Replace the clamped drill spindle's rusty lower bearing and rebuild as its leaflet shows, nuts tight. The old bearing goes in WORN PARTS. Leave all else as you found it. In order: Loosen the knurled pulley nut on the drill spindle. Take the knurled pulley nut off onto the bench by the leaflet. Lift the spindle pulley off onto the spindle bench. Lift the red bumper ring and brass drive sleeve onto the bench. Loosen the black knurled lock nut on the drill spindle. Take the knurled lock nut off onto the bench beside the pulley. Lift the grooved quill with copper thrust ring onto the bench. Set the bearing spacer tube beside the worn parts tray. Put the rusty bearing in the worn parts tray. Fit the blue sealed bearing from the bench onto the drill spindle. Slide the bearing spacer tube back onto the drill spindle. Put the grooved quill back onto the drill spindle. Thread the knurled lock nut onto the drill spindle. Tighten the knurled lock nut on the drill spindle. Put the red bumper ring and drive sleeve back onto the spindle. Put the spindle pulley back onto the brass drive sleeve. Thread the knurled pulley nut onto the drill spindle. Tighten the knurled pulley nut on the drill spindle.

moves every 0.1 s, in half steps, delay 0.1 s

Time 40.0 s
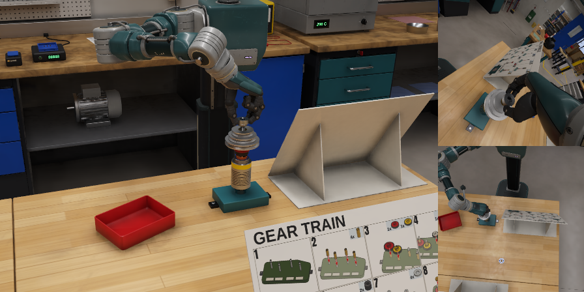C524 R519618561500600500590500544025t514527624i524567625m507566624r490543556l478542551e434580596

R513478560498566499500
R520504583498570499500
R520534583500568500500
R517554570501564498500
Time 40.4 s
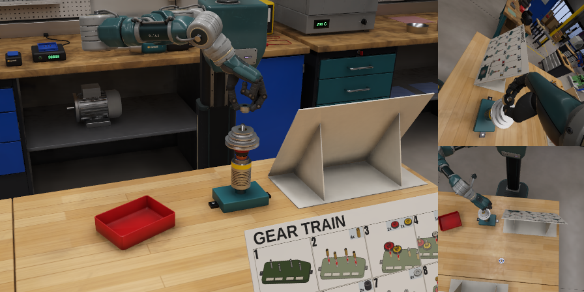C524 R521615573499600499600501499025t515527624i524567625m507566624r490543556l478542551e423574603

R515572556501560498500
R512584548501558498500
R511592541501556498500
R509592536498552499500e527542477
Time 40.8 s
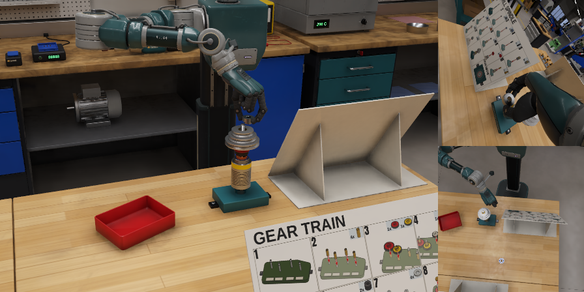C524 R524630586499600500589501454025t515527624i524567625m507566624r490543556l478542551e420575604

R508584529498540499500e528542478
R507574521498528499500
R505570513500518500500t503515497i498492498
R503566508500512500500
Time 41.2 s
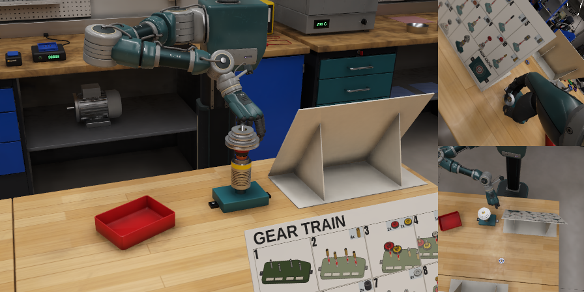C524 R525648592500600500571500430025t515527624i524567625m507566624r490543556l478542551e427584599

R501566503
R501564503
R501556503e504530502
R501544503e504522502
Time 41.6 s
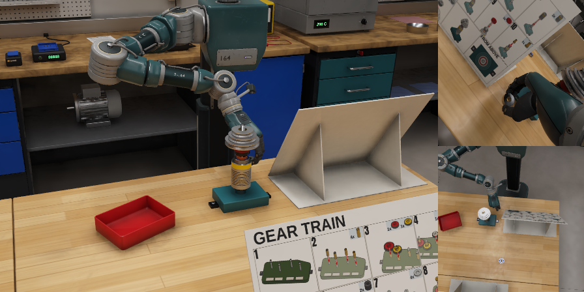C524 R525663593500600500567500426025t516527624i524567625m507566624r490543556l478542551e429594599

R502524501t500515496m499494498e499512502
R501508503
hold
hold
